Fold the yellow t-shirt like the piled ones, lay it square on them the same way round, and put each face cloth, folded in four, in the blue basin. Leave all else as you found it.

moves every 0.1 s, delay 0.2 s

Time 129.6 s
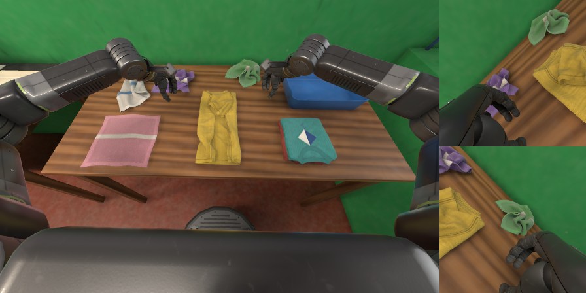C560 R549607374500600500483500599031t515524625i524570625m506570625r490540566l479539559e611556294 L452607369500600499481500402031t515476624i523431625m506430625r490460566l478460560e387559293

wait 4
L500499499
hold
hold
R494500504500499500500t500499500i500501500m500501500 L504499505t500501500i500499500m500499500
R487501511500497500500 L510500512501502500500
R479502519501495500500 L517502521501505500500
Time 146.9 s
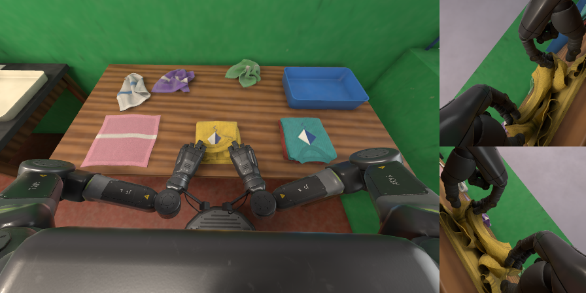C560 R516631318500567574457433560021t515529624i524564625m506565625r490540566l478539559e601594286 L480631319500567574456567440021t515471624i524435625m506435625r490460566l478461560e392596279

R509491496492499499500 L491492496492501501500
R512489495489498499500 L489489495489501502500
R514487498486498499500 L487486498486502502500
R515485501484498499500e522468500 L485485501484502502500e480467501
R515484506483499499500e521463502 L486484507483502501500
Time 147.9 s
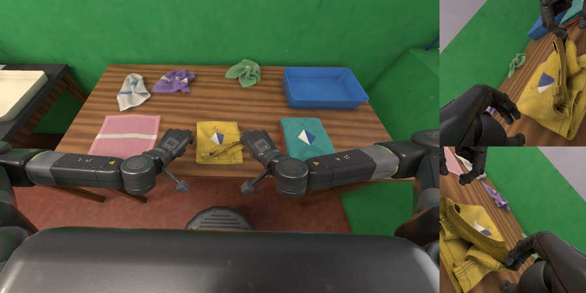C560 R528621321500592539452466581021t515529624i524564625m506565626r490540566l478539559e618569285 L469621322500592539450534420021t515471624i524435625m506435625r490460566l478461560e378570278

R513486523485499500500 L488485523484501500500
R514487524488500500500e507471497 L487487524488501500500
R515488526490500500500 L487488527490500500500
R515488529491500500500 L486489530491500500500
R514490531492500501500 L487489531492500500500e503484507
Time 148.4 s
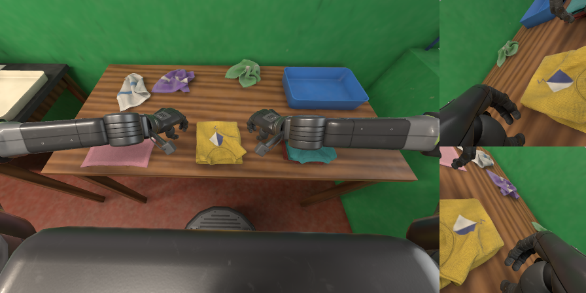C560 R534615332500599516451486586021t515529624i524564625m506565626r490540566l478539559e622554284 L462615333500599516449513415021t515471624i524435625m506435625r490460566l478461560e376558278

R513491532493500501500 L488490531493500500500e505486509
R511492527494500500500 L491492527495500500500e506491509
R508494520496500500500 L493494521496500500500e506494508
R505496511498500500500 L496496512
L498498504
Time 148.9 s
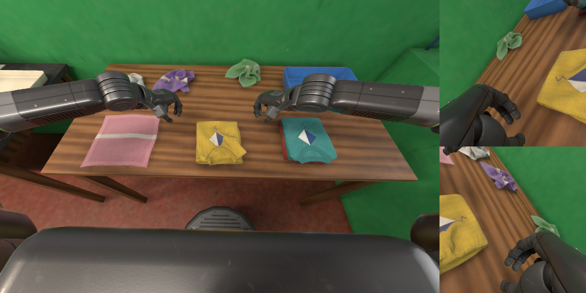C560 R540611346500600504451496587021t515529624i524564625m506565626r490540566l478539559e620548285 L457611347500600505449504414021t515471624i524435625m506435625r490460566l478461560e378552282

L500499499500500500500
R500499499
hold
hold
hold
L500499498
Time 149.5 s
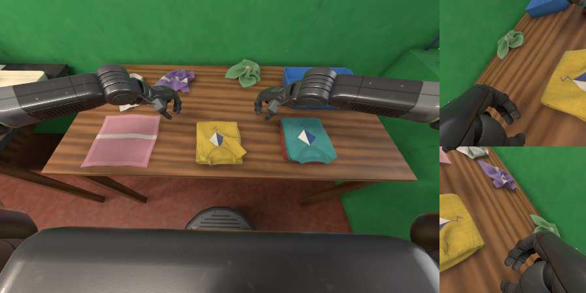C560 R540611347500600504451497587021t515529624i524564625m506565626r490540566l478539559e620548285 L456611348500600504449503414021t515471624i524435625m506435625r490460566l478461560e378552282

R501499498
L500499498
hold
hold
R495500501499501500500t500499500i500502500m500501500 L504500501500499500500t500502500i500499500m500498500
R490501502t500493500i500507500m500507500 L509500502t500507500i500493500m500493500
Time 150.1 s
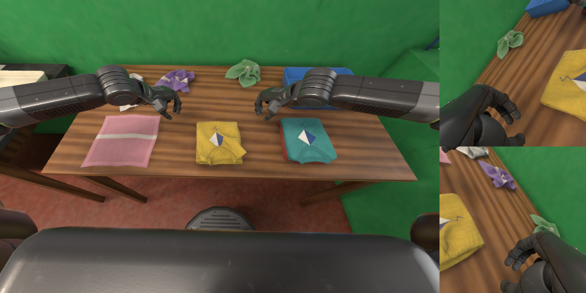C560 R540611347500600504451496587021t515529624i524564625m506565626r490540566l478539559e620548285 L456611348500600504449503414021t515471624i524435625m506435625r490460566l478461560e378552282

R484502505499501500500t500489500i500511500m500511500 L515502505499499500500t500511500i500489500m500489500
R480503507499501500500 L519504506499498500500
R477505508499502500500 L523506507498498500500
R476507508499503500500 L524507506498498500500
R475509506499503500500e478503520 L524508506499497500500
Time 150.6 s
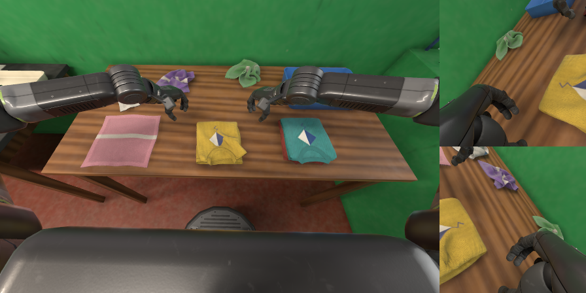C560 R533613350500600502453499588042t515519624i524575625m506576626r490540566l478539559e614549292 L464613350500600502451501413042t515482624i524425625m506424625r490460566l478461560e383553289

R475510505498502500500 L523509505499497500500
R476511505498502500500 L522511504498498500500
R476513504497501500500 L522513504497499500500e520504517
R479514504498501500500 L520515503497499500500
R482514503498501500500 L517514503498499500500
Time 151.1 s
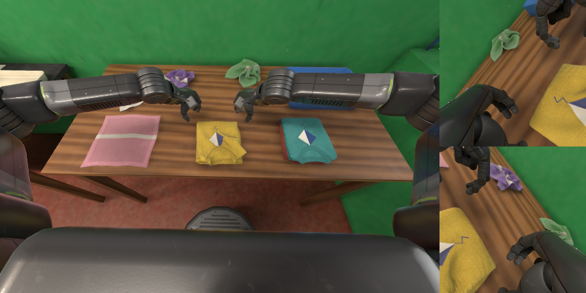C560 R521618353500600498456502590043t515518624i524576625m506576626r490540566l478539559e603551301 L475618353500600498454498411043t515482624i524424625m506424625r490460566l478461560e393556298

R486512502498501501500 L513512501498499500500
R489509500 L509509500
hold
L502500499
hold
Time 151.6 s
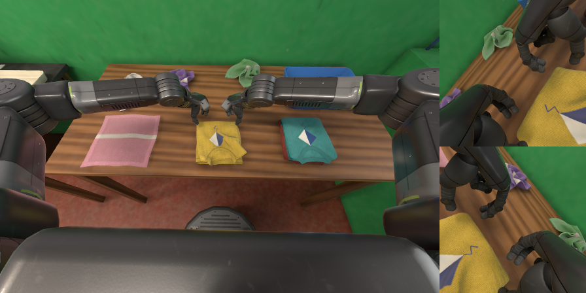C560 R514624353499600495457504590043t515518624i524576625m506576626r490540566l478539559e596555305 L481624354500600495455495411043t515482624i524424625m506424625r490460566l478461560e399559302

hold
hold
R500499500
hold
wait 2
R501501500 L500502501
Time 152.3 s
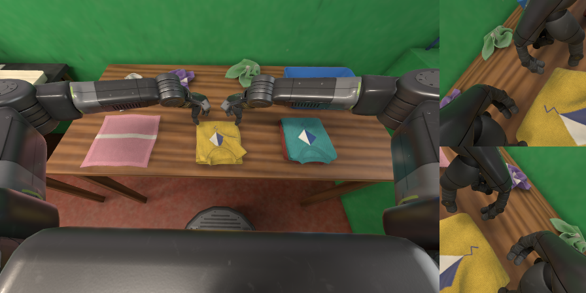C560 R514624354499600495457504590043t515518624i524576625m506576626r490540566l478539559e596555305 L481624354500600495455495411043t515482624i524424625m506424625r490460566l478461560e399559302

R500505502 L501506502
R500511504 L502511504
R499516504 L502515505
R500518503e494508502 L501518504
R500519501 L500519501
R500519499 L500519499
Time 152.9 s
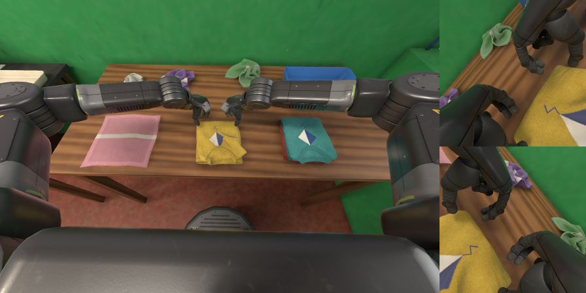C560 R514629355499600495457504590043t515518624i524576625m506576626r490540566l478539559e595558305 L482629356500600495455495411043t515482624i524424625m506424625r490460566l478461560e401562303

R500519498 L500519499
R500514499 L500515499
R501510499 L500510499
L500504499
R500502499
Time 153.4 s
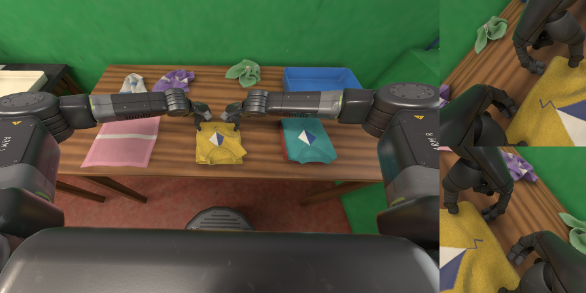C560 R514638356499600495457504590043t515518624i524576625m506576626r490540566l478539559e594563305 L481638356500600495455495411043t515482624i524424625m506424625r490460566l478461560e402567303

hold
hold
hold
Rt500502500i500499500m500498500 Lt500498501i500502500m500502500
Rt500505500i500495500m500494500 Lt500495500i500505500m500505500
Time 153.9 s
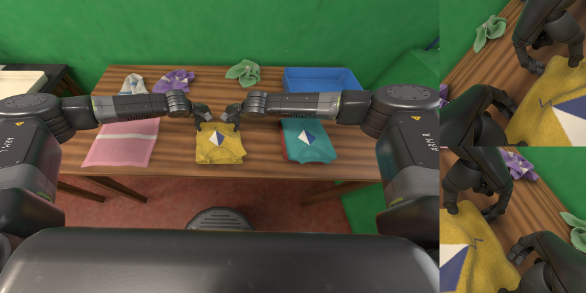C560 R514638356499600495457504590044t515517624i524576625m506576626r490540566l478539559e593563306 L482639357500600495455495411043t515482624i524424625m506424625r490460566l478461560e402567303

Lm500505500
Ri500495500m500494500 Lt500495500i500505500m500505500
R501502499t500505500i500495500m500494500 Lt500495500i500505500m500505500
Ri500495500m500494500 Li500505500m500505500
Rt500505500i500495500m500494500 Lt500494500i500505500m500505500
Rt500506500i500495500m500494500 Li500505500m500505500
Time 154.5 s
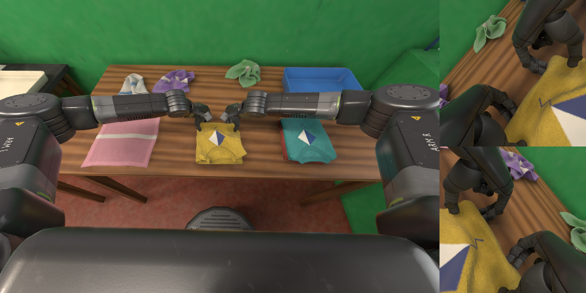C560 R514638356499600495457504590034t515519624i524569625m506567626r490540566l478539559e593563306 L482638357500600495455495411034t515480625i524431625m506432625r490460566l478461560e402567303

Ri500495500m500494500 Lt500493500i500505500m500505500
Rt500502500i500495500m500494500 Lt500498500i500506500m500505500
Ri500495500m500494500 Li500506500m500505500
Ri500494500m500494500 Li500506500m500505500
Ri500494500m500494500 Li500507499m500505499
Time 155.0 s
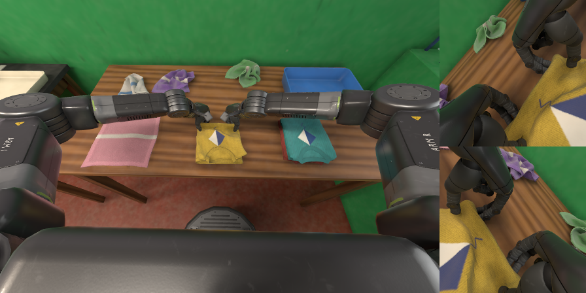C560 R514638356499600495457504590025t515520625i524562626m506558626r490540566l478539559e593563306 L482638357500600495455495411025t514479625i524438626m506439626r490460566l478461560e402567303

Ri499494499m500493499 Li500507499m500506499
Ri499493499m500493499 Li499507499m500505500
Ri499493499m500494499 Li499506499m500504500
Ri500495500 Li499506499m500505500
Ri500495499 Li500506499m500505500
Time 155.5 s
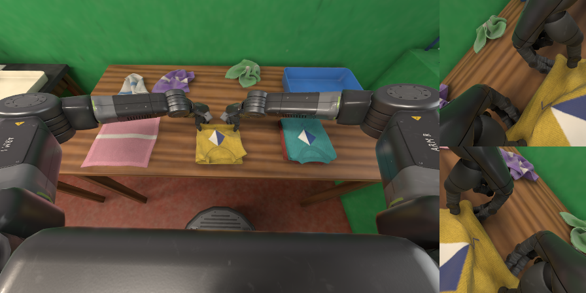C560 R514638356499600495457504590018t515519625i524554626m506549626r490540566l478539559e593563306 L482638357500600495455495411018t515479625i524446626m506447625r490460566l478461560e402567303

Ri500494499 Lm500505500
Rt501517497i498494498m499494497r500500499l501500499 Lt501490499i499502499m500502499
Rt502531492i496489495m498488493r500500497l501500497 Lt502476495i497508497m499507496r500500498l501500498
Rt504542485i494484492m497483489 Lt503463488i495514494m498513492r500500497l501500497
Ri495485493r500500497 Lt504461484i495517492m498515490
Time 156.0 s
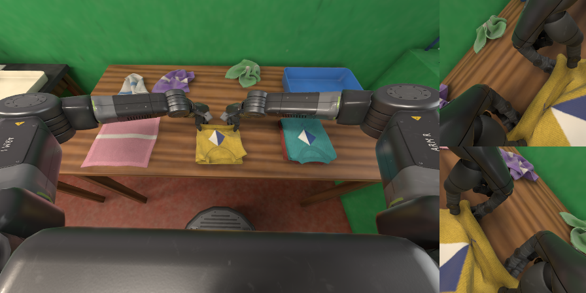C560 R514638356499600495457504590010t515523624i524549625m506546625r490540565l479539559e593563306 L482638357500600495455495411012t515478625i524450625m506452625r490460566l478461560e402567303

Rt504535486i495485493r500500497l501500498 Li495517492m498516491r500500497l501500497
Rt504536485l501501498 Lt504465485i495517492r500500497
Rt504537485i494485492r500500497l501501498 Lt505464484i495518491m498516490l500500498
Rr500501497l500500498 Lt505463484m498516490r500500497l500500498
Rl500500498 Ll500500498
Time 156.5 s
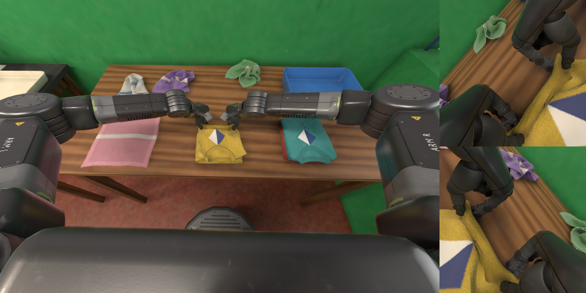C560 R514638356499600495457504590003t516528624i524546624m506546625r490540561l479539555e593563306 L482638357500600495455495411003t515470624i523452625m506453625r490460562l479461556e402567303

R501503499500500499500i494484492r500501497l500500498 Lr500499497l500499498
Rl500501498 Lt505462484l500499498
R501501499r500501498 L499500499
R501498498t504538484l500501499 L499497498r499499499l500499498
R502492496501500500500r500501499l500501499 L499492496501500500500
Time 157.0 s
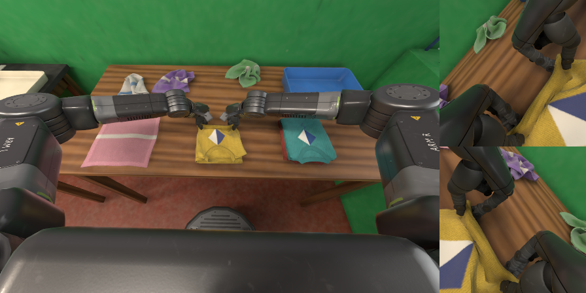C560 R514638356500600495457505590003t515528624i523546624m507546625r490541557l479540552e593563306 L482638357500600495455495411002t515470624i524452625m506453625r490459558l479460553e402567303

R502486494502500500500r500501499 L499486494502500500500l500499499e494491499
R501481493503500500500r499502499e506489499 L499481493502500500500r500499499
R501479493 L498479493502500500500
R501479493502500500500 L499478494502500500500r500498499
R501480494502500500500 L499480494502500500500
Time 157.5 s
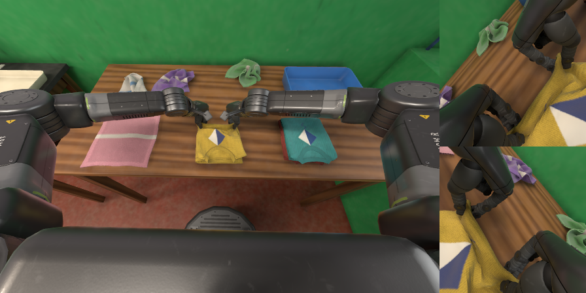C560 R514632354500600497457502590003t515528624i524546624m507546625r490543556l478542551e595559305 L482632354500600497455497411002t515470625i524452625m506453625r490458556l478459551e400563302

R501483495 L499483495502500500500
R501487496501500500500 L499487496
R501492497 L500492497
hold
hold
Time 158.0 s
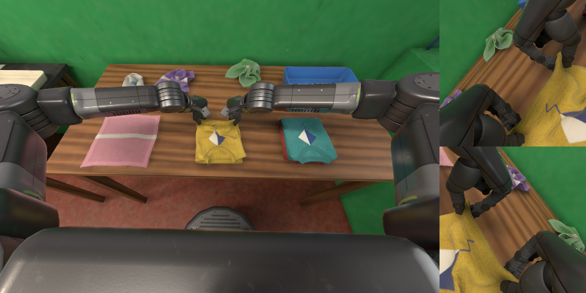C560 R514625352499600500457500590003t515528624i524546624m507546625r489543556l478542551e597556304 L481625352500600500455500411002t515470625i524452625m506453625r490457556l478459551e398561301

hold
hold
R500496497 L500495497
R500491494501500500500 L500490494501500500500
R501485491 L499485491
R501481488502500500500 L499481489502500500500
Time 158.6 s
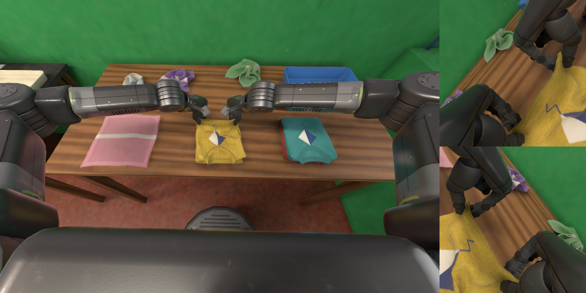C560 R514623351499600500457500590003t515528624i524546624m507546625r489543556l478542551e598555304 L481623351500600500455500411002t515470625i524452625m506453625r490457556l478459551e397560301

R501477486 L499478486
R501476485502500499500e505485497 L500475485502500500500t504462483
R501475485 L499474484
R501474485502500500500 L499474484502500500500
R500474484 L499475484e496487497
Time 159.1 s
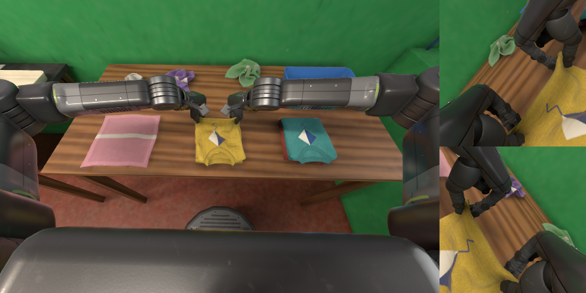C560 R514614345500600503457497590003t515529624i524546624m507546625r489543556l478542551e601550302 L481614346500600503456503410002t515470625i524452625m506453625r490457556l478459551e394555299

R501474483502500500500 L500474484502501501500e497485498
R501475484 L499474484e496485497
R500475484 L499474483501500500500e496486496
R500474484 L499474483
R500474483501500499500 L500474483501500500500
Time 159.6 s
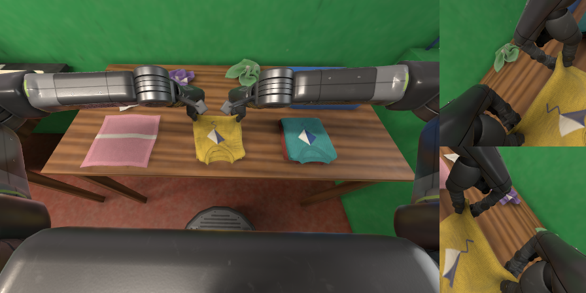C560 R514601338499600506457494590003t515529624i524546624m507546625r489543556l478542551e603543300 L481601338500600506455505411002t515470624i524452625m506453625r490457556l478459551e392549297

R501475483 L500475483
R501475483501499500500 L500475483
R500474483e502482494 L499474483501500500500
R500475482501500500500 L499474483
R500476483 L499476484
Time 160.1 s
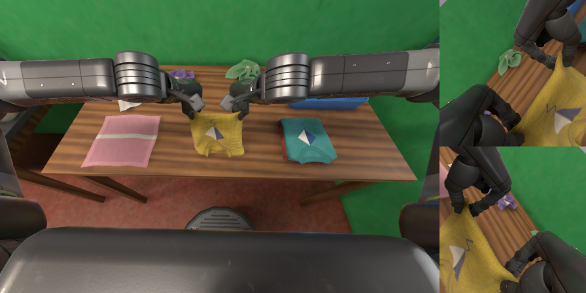C560 R514589330500600507457493590003t515529624i524546624m507546625r489543556l478542551e604536299 L481589331500600507455506411002t515470624i524452625m506453625r490457556l478459551e390543296

R500479485 L500479485
R500484488 L500483488
R501487491 L500487491
R501493495 L500493495501501500500
hold
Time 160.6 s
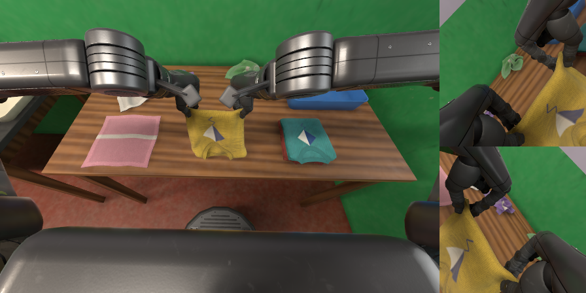C560 R514580324500600509457492590003t515529624i524546624m507546625r489543556l478542551e604531297 L481580324500600508456507411002t515470624i524452625m506453625r490457556l478459551e390538295

R500499499 L500499499
hold
hold
hold
hold
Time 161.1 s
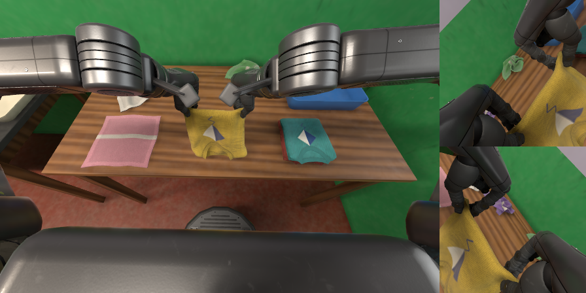C560 R514579323500600508457492590003t515529624i524546624m507546625r489543556l478542551e604530297 L481579324500600509455508411002t515470624i524452625m506453625r490457556l478459551e390538295

hold
hold
hold
hold
hold
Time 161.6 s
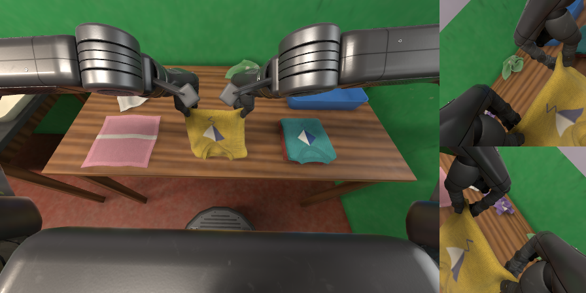C560 R514579323500600508457492590003t515529624i524546624m507546625r489543556l478542551e604530297 L481579324500600509455508411002t515470624i524452625m506453625r490457556l478459551e390538295

hold
B500499500
B500494500
B500485500
L503499499500500501500 B500475500
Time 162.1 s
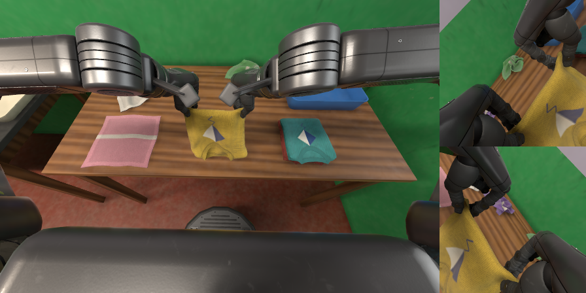C560 R514579323500600508457492590003t515529624i524546624m507546625r489543556l478542551e605530297 L481579324500600509455508411002t515470624i524452625m506453625r490457556l478459551e391538295

B500465500
B500457500
B500450500
B500445500
B500440501
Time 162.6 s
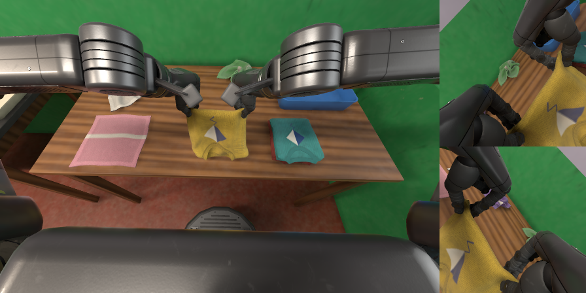C560 R515579323500600508457492590003t515529624i524546624m507546625r489543556l478542551e609530297 L481579324500600509455508411002t515470624i524452625m506453625r490457556l478459551e394537295

B501437501
B501436500
B500435500
B500437500
B500441500
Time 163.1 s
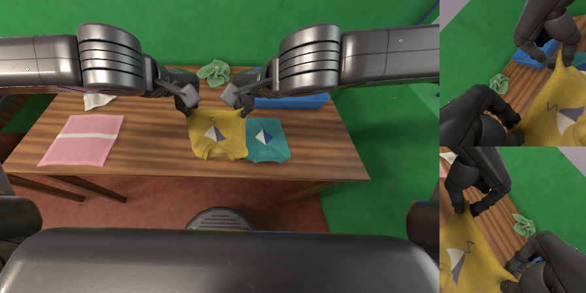C560 R514579323500600508457492590003t515529624i524546624m507546625r489543556l478542551e608530297 L481579324500600509455508411002t515470624i524452625m506453625r490457556l478459551e394538295

B500444500
B500450501
B500456501
B500464500
B500472500
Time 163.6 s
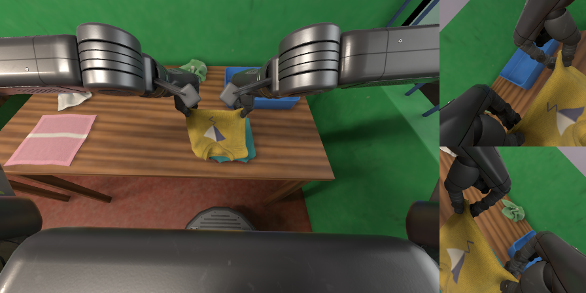C560 R514579323499600508457492590003t515529624i524546624m507546625r489543556l478542551e606530297 L480579324499600509455508411002t515470624i524452625m506453625r490457556l478459551e391538295

B500481500
B500491500
hold
hold
R499499499500500500500 L499499499 B500500500
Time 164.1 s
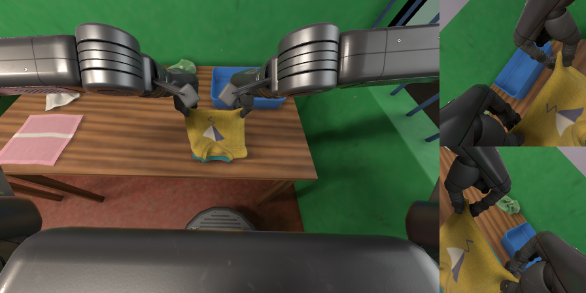C560 R513579323499600508457492590003t515529624i524546624m507546625r489543556l478542551e603530297 L480579324499600509455508411002t515470624i524452625m506453625r490457556l478459551e388538295

hold
hold
hold
hold
hold
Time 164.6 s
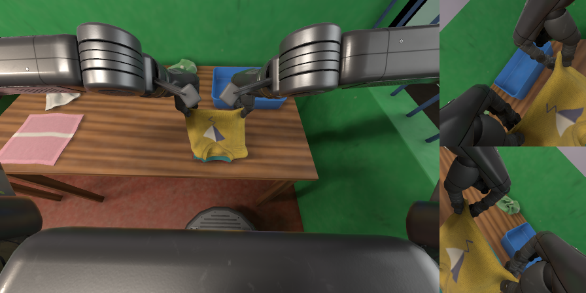C560 R514578323499600508458492590003t515529624i524546624m507546625r489543556l478542551e604530297 L481579323500600509455508411002t515470624i524452625m506453625r490457556l478459551e390537295

hold
hold
hold
hold
R498500495499500500500 L498500495499500500500
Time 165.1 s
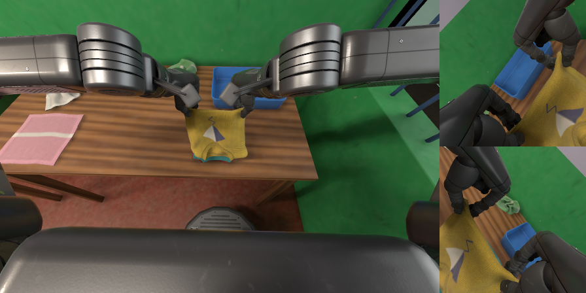C560 R514578323499600508458492590003t515529624i524546624m507546625r489543556l478542551e605530297 L481579323500600509455508411002t515470624i524452625m506453625r490457556l478459551e390537295

R496501490498500500500 L496501491497500500500
R494503485496499499500 L494503486495500500500
R494506484494499499500 L493506484494500500500
R495512486495500499500 L495512486495500500500
R498517489496500500500 L497516489496500500500
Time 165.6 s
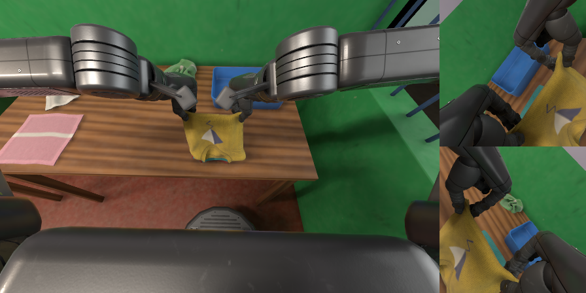C560 R512580319500600504457497590003t515529624i524546624m507546625r489543556l478542551e603530299 L479580319500600504455503411002t515470624i524452625m506453625r490457556l478459551e389538293

R500518494 L499518494
R501517500 L500516501
R501512510 L501512510
R501509519 L501509519
R501506526e499505501 L500507526
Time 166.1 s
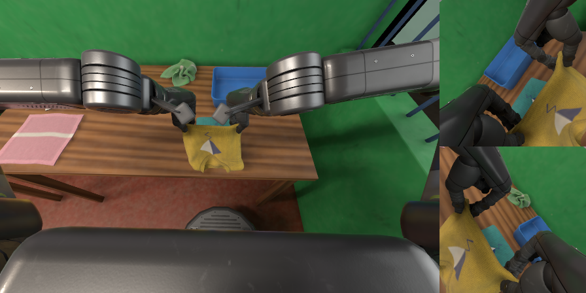C560 R512588317500600500457500590003t515529624i524546624m507546625r489543556l478542551e602535300 L478588318500600500455500410002t515470625i524452625m506453625r490457556l478459551e388542293

R501506529e500504501 L500506529
R501507528 L501506528
R501509525501500500500 L501508525501501500500e502504503
R501509523 L501509523
R501510522502500500500 L500510522502500500500
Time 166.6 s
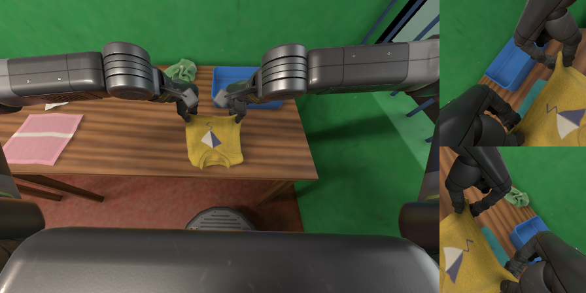C560 R512591330500600500457500591003t515529624i524546624m507546625r489543556l478542551e602537301 L479591331500600500455500411002t515470625i524452625m506453625r490457556l478459551e389545295

R501512521 L500511522502500500500
R501513521502500500500 L500512522502500500500
R501514520 L500514520502500500500
R501514519502500500500 L500514519
R501515518 L500515518
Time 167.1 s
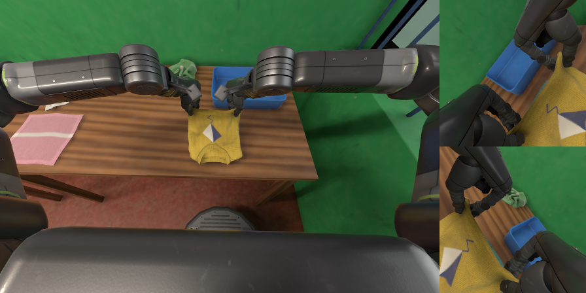C560 R512596340500600502458498591003t515529624i524546624m507546625r489543556l478542551e601541302 L479596341500600502455502411002t515470624i524452625m506453625r490457556l478459551e391548296

R501516516 L501515516502500500500
R501511511 L501511510
Re498500501
R501500500
hold
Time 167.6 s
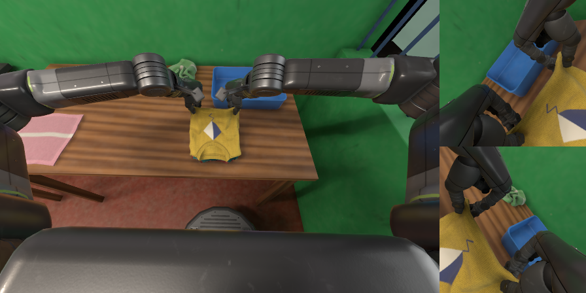C560 R512603347500600504458497591003t515529624i524546624m507546625r489543556l478542551e599545303 L479603348500600504455504411002t515470624i524452625m506453625r490457556l478459551e393552298

hold
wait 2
R501502502 L500502502
R502505504 L501505504
R503509507501500499500 L502509507
R504512509 L503512509
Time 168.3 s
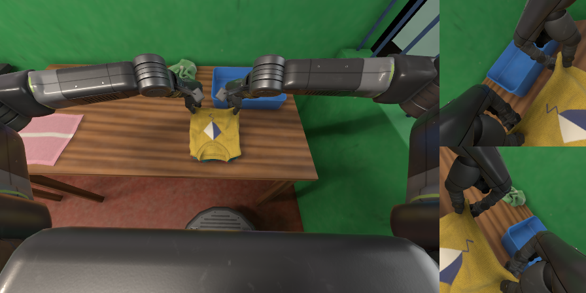C560 R512604348500600504458496591003t515529624i524546624m507546625r489543556l478542551e599546304 L479604349500600505455504411002t515470624i524452625m506453625r490457556l478459551e393553298

R504514510 L503514510
R504516510 L503516511e505507504
R503517510 L502517510501500500500e504507503
R502518510 L501517510e504507503
R501519509 L500518509e503507502
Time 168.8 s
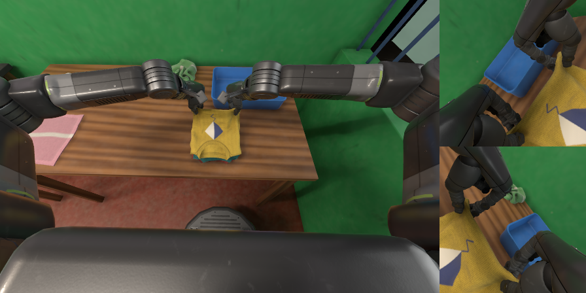C560 R513610353501600505458496591003t515529624i524546624m507546625r489543556l478542551e598550304 L480610353500600505455504411002t515470624i524452625m506453625r490457556l478459551e396556300

R501519509501499500500 L500519509
R501520508 L500520508
R501520507 L500520507
R501520506500500500500 L500520506
R501520505e495509502 L500520505
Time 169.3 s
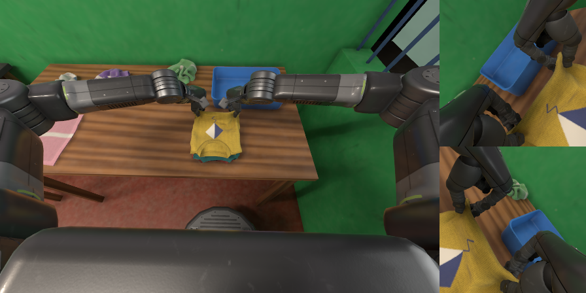C560 R513619357500600505457496590003t515529624i524546624m507546625r489543556l478542551e596555305 L480619358500600505455505411002t515470624i524452625m506453625r490457556l478459551e398560301

R501519504499500500500 L500519504
R501517503 L499517503499500500500
R501514502 L499514501
R501512500499500500500 L499513500
L499511499499500500500
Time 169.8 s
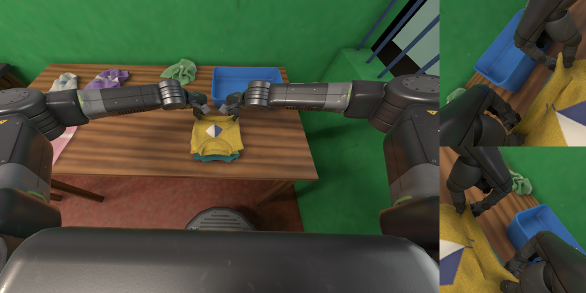C560 R513628360500600504457496590003t515529624i524546624m507546625r489543556l478542551e594559306 L481627361500600505455504411002t515470624i524452625m506453625r490457556l478459551e400564302

hold
hold
hold
hold
hold
